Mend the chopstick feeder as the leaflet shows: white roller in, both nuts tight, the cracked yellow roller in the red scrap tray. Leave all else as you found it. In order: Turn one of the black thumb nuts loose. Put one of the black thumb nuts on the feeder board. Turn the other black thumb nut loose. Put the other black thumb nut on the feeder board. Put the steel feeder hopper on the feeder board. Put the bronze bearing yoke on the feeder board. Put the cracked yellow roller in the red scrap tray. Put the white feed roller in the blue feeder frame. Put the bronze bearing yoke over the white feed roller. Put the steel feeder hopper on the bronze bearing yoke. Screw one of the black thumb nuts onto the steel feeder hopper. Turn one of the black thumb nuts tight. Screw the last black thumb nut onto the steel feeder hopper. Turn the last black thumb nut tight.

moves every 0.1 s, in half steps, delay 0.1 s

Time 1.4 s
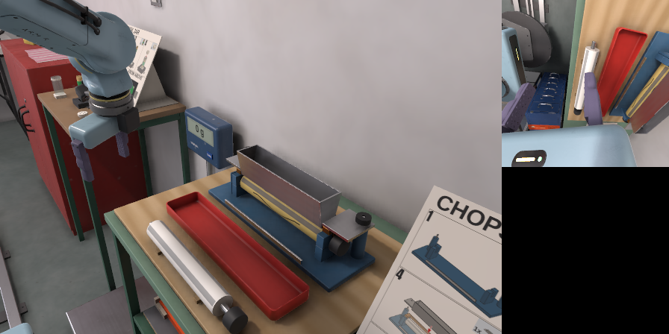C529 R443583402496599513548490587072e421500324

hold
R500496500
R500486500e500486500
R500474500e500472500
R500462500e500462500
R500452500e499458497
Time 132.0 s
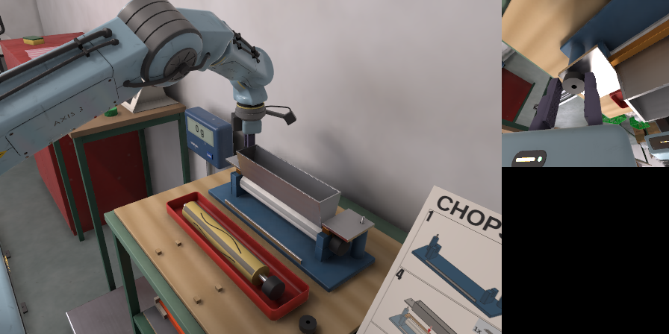C529 R501609453501600499519499402027e468527384

R490500501500580500500
R489500503500596500500
R488500505500602500500
R490500506500604500500
R491500509500602500500
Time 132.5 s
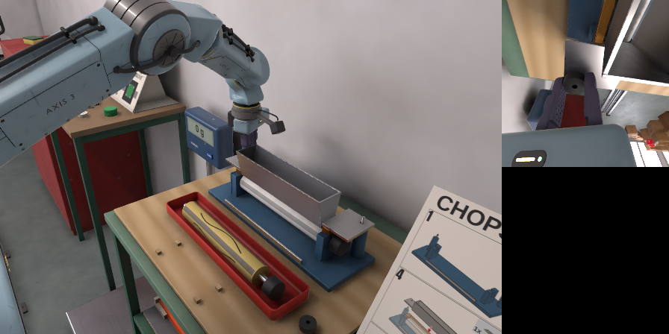C529 R498609453501600499444499417025e464524387

R492500509500604500500
R494500510500606500500
R496500511500608500500
R499500511500610500500
R500500512500612500500
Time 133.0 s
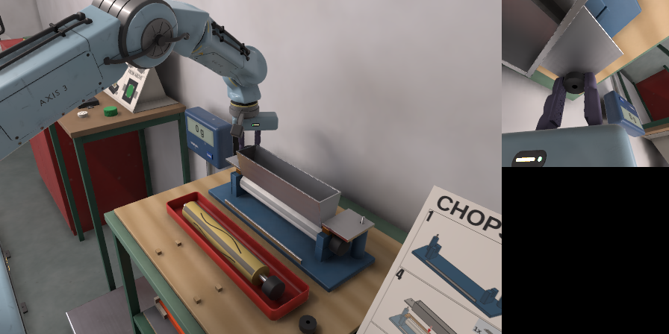C529 R497609456500600499400500503025e458524392

R503500511500612500500
R506500510500614500500
R507500508500614500500
R509500505500612500500
R510500503500614500500
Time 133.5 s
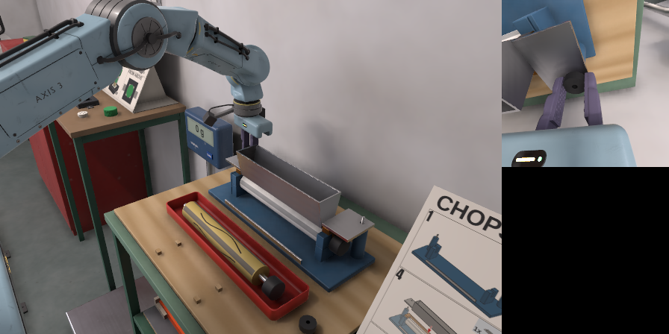C529 R499609459500600499454501589025e453527398

R511500501500614500500
R510500499500612500500
R509500496500614500500
R508500493500614500500
R507500492500612500500
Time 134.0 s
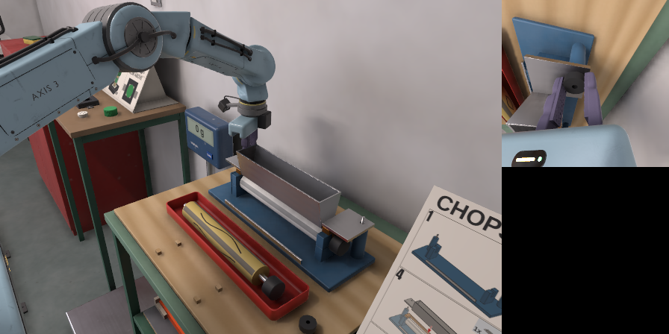C529 R502609458500600499555501583025e450530401

R505500491500614500500
R503500490500614500500
R500500488500614500500
R497500489500612500500
R495500488500612500500
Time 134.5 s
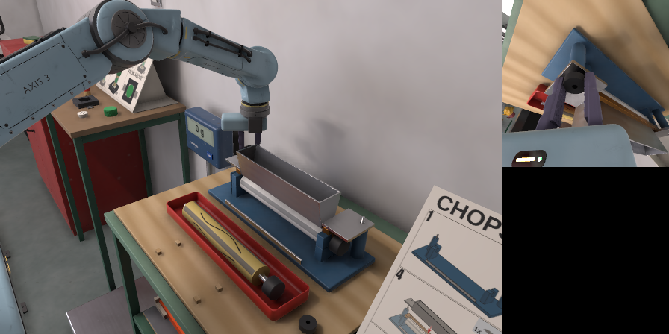C529 R503609455501600499600499491025e446530404

R494500490500600500500
R496500495500558500500
hold
hold
R501500498500500500510
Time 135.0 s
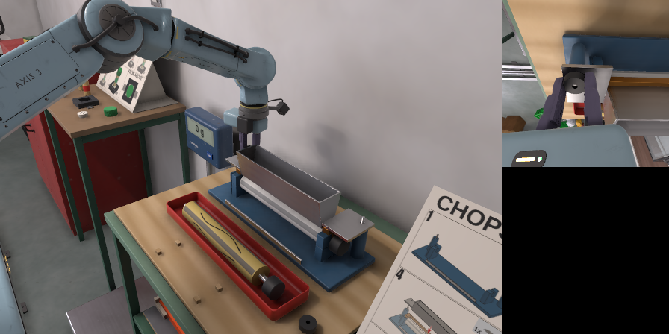C529 R503608454501600499579499439025e442530406

R504500497500492500500
R508500502500452500500
R511500509500408500500
R507502513500388500500
R500500516500388500500
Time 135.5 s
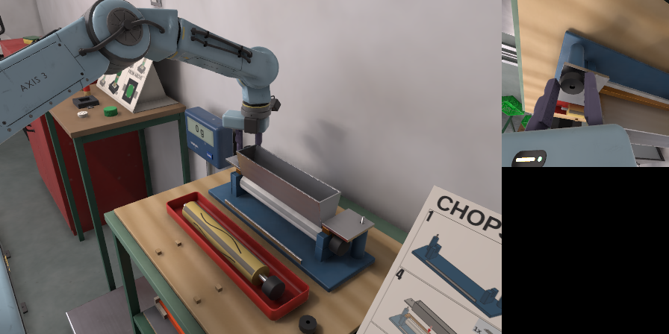C529 R504608455501600499598499480035e445530405

R497500517500388500500
R497500514500390500500
R493500512500390500500
R489498512500388500500
R486500508498388499500
